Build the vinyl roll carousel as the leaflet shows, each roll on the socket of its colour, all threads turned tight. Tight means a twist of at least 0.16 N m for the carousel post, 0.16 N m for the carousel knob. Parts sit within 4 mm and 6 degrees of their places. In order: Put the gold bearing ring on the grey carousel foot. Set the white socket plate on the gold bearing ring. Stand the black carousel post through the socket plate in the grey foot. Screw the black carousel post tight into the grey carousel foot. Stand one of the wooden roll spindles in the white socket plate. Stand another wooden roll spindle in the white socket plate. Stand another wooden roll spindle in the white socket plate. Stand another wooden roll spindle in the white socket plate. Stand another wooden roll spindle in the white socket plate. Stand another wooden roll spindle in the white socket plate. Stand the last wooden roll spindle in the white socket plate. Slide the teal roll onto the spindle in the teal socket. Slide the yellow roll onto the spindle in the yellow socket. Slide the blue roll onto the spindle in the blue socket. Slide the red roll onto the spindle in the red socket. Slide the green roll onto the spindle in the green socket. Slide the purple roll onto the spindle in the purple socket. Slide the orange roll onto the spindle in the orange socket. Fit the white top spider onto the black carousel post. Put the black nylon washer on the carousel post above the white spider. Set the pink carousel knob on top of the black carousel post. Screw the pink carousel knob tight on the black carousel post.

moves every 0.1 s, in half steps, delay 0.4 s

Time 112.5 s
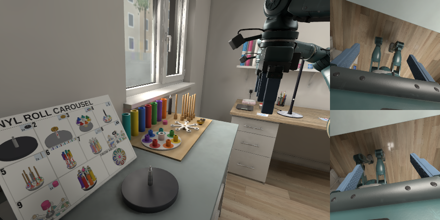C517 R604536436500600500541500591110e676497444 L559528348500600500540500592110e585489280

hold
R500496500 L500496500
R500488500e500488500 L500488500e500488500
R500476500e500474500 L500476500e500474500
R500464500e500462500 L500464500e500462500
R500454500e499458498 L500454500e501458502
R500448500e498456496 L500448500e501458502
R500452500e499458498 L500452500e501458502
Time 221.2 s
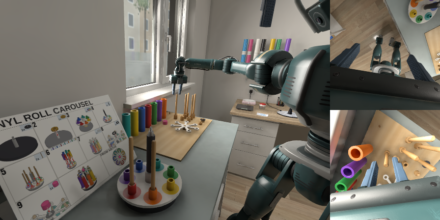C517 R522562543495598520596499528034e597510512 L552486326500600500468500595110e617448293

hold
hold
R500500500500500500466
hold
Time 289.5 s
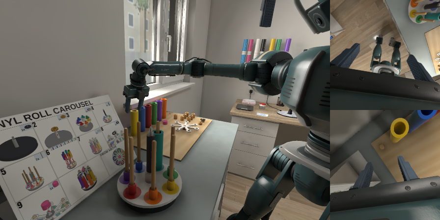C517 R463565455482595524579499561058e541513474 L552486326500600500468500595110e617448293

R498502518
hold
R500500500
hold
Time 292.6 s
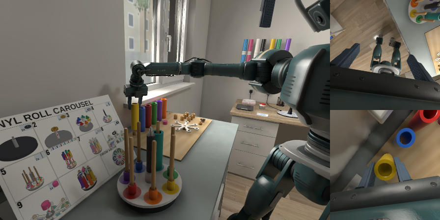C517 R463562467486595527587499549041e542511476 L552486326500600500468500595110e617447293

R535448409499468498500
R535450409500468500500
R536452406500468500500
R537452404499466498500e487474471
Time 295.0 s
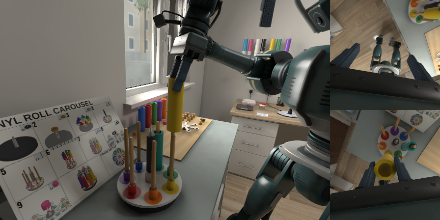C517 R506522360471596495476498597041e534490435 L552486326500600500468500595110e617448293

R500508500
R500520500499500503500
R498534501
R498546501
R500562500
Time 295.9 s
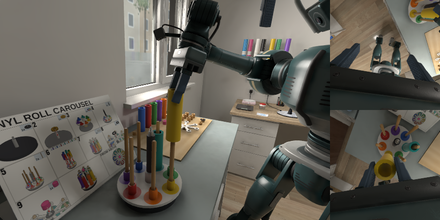C517 R505529360470595494476499597041e533493437 L552486326500600500468500595110e617448293

R502584499
R500568500
R500558500
R500546500
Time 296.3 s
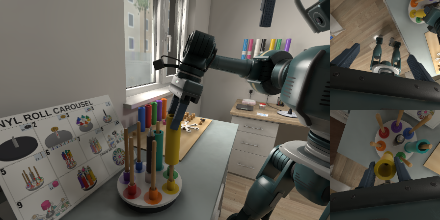C517 R505548360470595494476499597041e531502438 L552486326500600500468500595110e617448293

R500538500
R500524500
R500510500
R500502500
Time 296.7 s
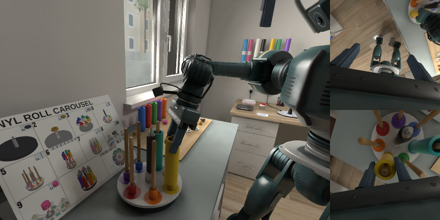C517 R505565360470595494476499597041e531511438 L552486326500600500468500595110e617448293

hold
hold
R500502500500500500511
hold
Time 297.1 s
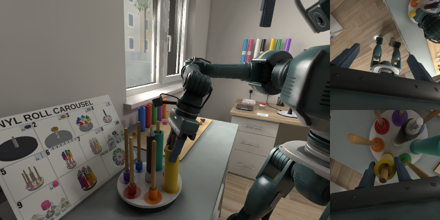C517 R505570360470595494476499597041e531513438 L552486326500600500468500595110e617448293

hold
hold
hold
hold
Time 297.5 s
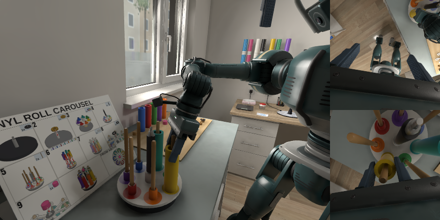C517 R505570360470595494476499597042e531513438 L552486326500600500468500595110e617448293

hold
hold
hold
hold
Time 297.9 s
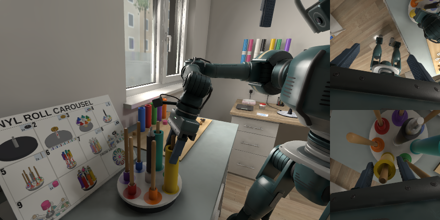C517 R505570360470595494476499597052e531513438 L552486326500600500468500595110e617448293

hold
hold
hold
hold
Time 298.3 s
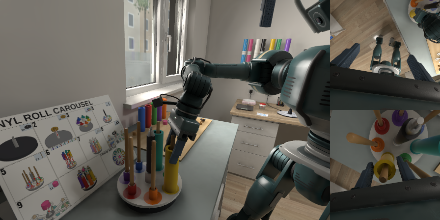C517 R505570360470595494476499597052e531513438 L552486326500600500468500595110e617448293

R500498500
R500486500
R500470500
R498446505
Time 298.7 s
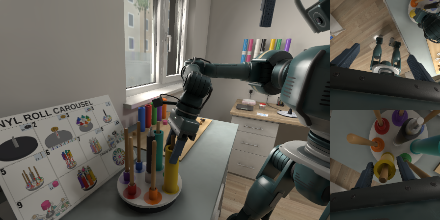C517 R505570360470595494476499597052e531513438 L552486326500600500468500595110e617448293

R492428513500504500500
R481424530502510499500
R470430547501516497500
R461452567501522496500
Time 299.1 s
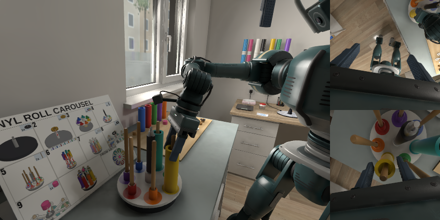C517 R505566360470595494476499597052e531510439 L552486326500600500468500595110e617448293

R453474583501526496500
R450496592501528496500
R451510594501528496506
R456518595501530496500
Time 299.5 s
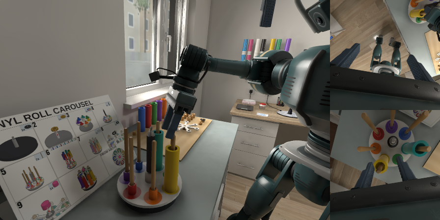C517 R502552366470595496482498598052e531504442 L552486326500600500468500595110e617448293

R456518597499530496500
R461518597499528496500
R461518599499528496500
R465518598501528496500e518504543
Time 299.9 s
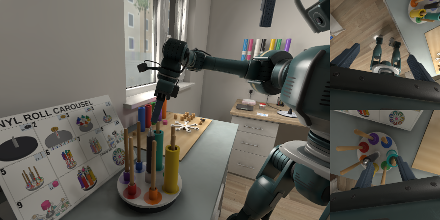C517 R491549385473596502502499600056e533504454 L552486326500600500468500595110e617448293

R468518599501530496500e519500540
R472516599499530496500
R473518601499528496500
R475518601499528496500
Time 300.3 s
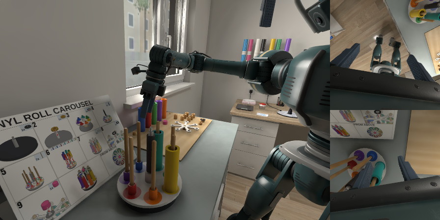C517 R483553406477597506524500597058e537507465 L552486326500600500468500595110e617448293

R477518600497530497500
R479518601497530497500
R482518604499528496500
R485518601499528496500
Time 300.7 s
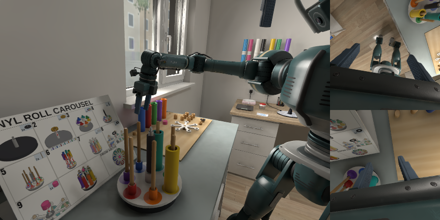C517 R476557427482598509544499590058e541508474 L552486326500600500468500595110e617448293

R486518603497530497500
R490516601497528497500
R492518603497528497500
R495516593497526499500
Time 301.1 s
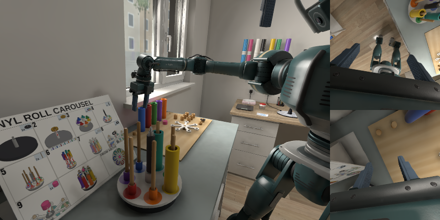C517 R471561449487599511562500578058e545510480 L552486326500600500468500595110e617448293

R498514582497522499500
R498510560499516498500
R499508539500512500500
R500502517
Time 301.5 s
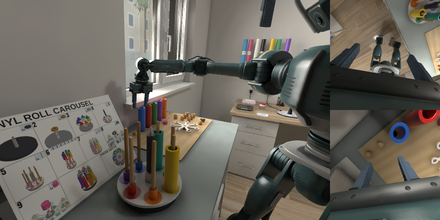C517 R469565474493599510579500561058e547512483 L552486326500600500468500595110e617448293

R500500506
R500498500500500500500
hold
R499502498
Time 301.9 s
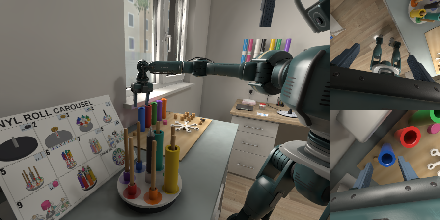C517 R469567485495599509586500551058e547513483 L552486326500600500468500595110e617448293

R500512500
R501524502
R501534504
R501540502
R500536500
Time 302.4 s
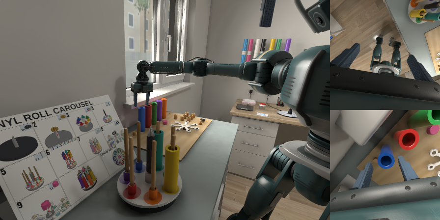C517 R469567485495599509586500551058e547513483 L552486326500600500468500595110e617448293

R500526500
R500512500499500498500
hold
hold
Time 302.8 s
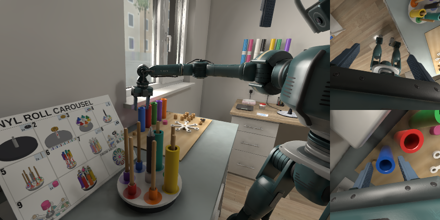C517 R469574486495599509586500551058e547515483 L552486326500600500468500595110e617448293

R501500502500500500480
hold
R500500500
hold
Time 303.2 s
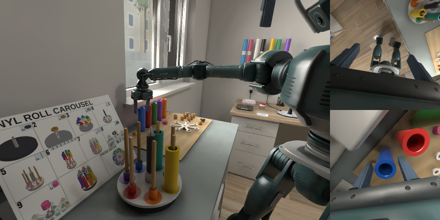C517 R469577485496600509586499551058e546517482 L552486326500600500468500595110e617448293

hold
hold
R500492500500500500496
R500482500
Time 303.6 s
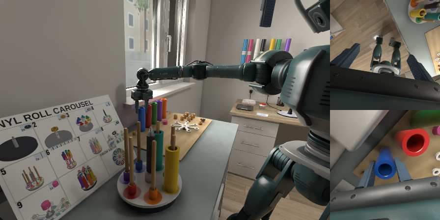C517 R469577486496600509586499551042e546517482 L552486326500600500468500595110e617448293

R500472500
R501462496
R501444480500494500500
R503430461500488500500
R505428438500482500500
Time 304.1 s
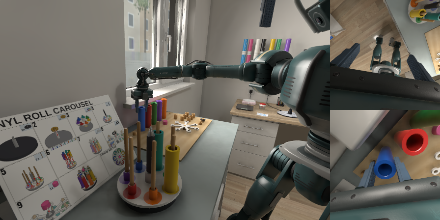C517 R469576486496600509586499551041e547516482 L552486326500600500468500595110e617448293

R507432421500478500500e501468497
R508438410500474500500
R510444405500472500500
R510450403500472500500
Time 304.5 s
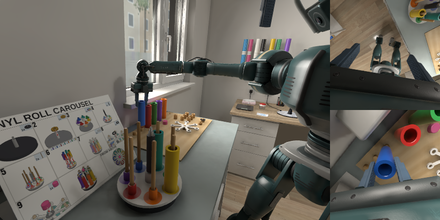C517 R469565481495599509584499555041e547512483 L552486326500600500468500595110e617448293

R508452404500472500500
R508454399500472500500
R510456399499472498500
R510458399499472498500
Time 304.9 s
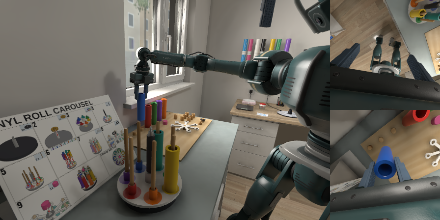C517 R471550461493599508570499571041e546505480 L552486326500600500468500595110e617448293

R509458401500470500500
R508458399498470501500
R510460399498472501500
R510460399500472500500
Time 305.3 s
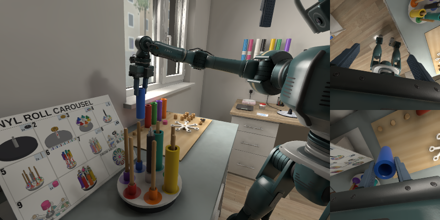C517 R473541442492599507556499583041e542502475 L552486326500600500468500595110e617448293

R508460399500470500500
R509462397500470500500
R510466399500472500500
R508472406500474500500
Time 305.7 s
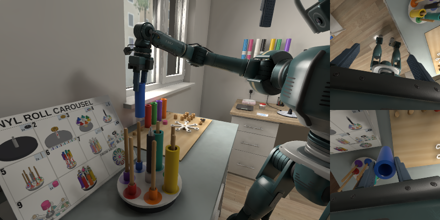C517 R475532420490599505537499593041e537498463 L552486326500600500468500595110e617448293

R508478416498476501500
R505490438498482501500
R503502461500488500500
R502506482
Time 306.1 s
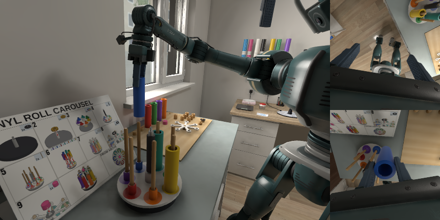C517 R478523396490599503513498599041e534492443 L552486326500600500468500595110e617448293

hold
hold
hold
R500514500
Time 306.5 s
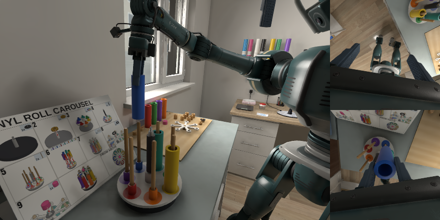C517 R479522385490599502502499600041e534491436 L552486326500600500468500595110e617448293

R502530499
R502544499
R500552500498500501500
R501570502
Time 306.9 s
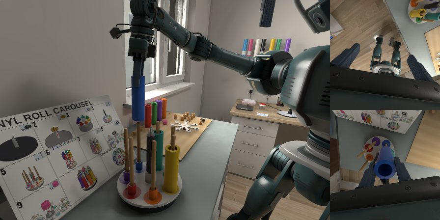C517 R479522384490599502501499600041e534492436 L552486326500600500468500595110e617448293

R500588500
R500598500
R500598500
R500590500
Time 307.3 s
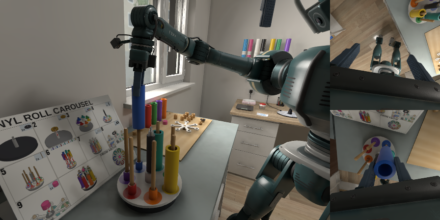C517 R479532384489599501501499600041e532498440 L552486326500600500468500595110e617448293

R500578500
R500562500
R500552500
R500540500
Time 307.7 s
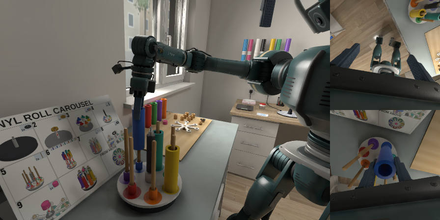C517 R479551384490599501501499600041e531506442 L552486326500600500468500595110e617448293

R500534500
R500518500
hold
hold
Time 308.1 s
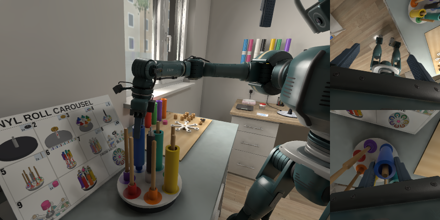C517 R479565384489599501501499600041e531513443 L552486326500600500468500595110e617448293

hold
R500502500500500500511
hold
hold
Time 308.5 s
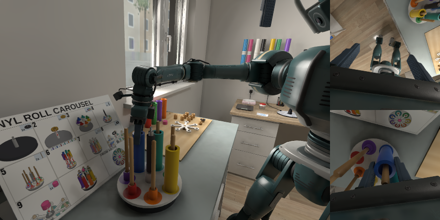C517 R479570384489599501501499600041e531515443 L552486326500600500468500595110e617448293

hold
hold
hold
hold
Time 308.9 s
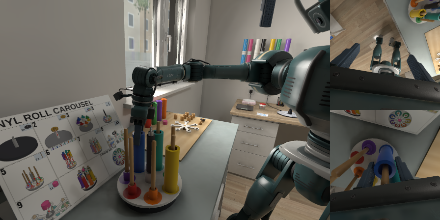C517 R479570384489599501501499600052e531515443 L552486326500600500468500595110e617448293

hold
hold
hold
hold
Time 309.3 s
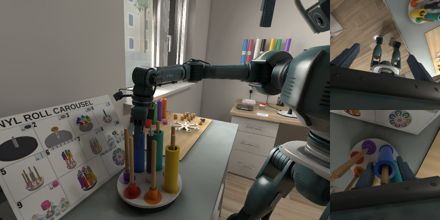C517 R479570384489599501501499600052e531515443 L552486326500600500468500595110e617448293

hold
hold
hold
hold
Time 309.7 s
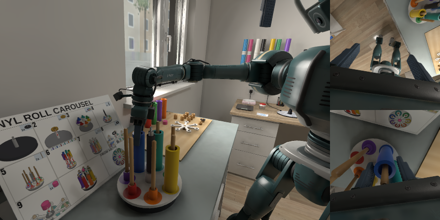C517 R479570384489599501501499600052e531515443 L552486326500600500468500595110e617448293

R500486500
R500468500
R501446502e501466502
R498430505500502500500
